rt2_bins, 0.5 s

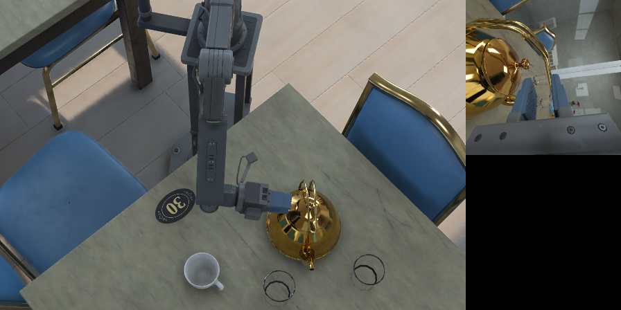R 446 251 938, -12 99 -11, 4 12 99, 24. Camera 1130 232 2674, -41 -7 -91, -21 98 2

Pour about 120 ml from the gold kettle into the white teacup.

0 128 136 128 143 130 130 191
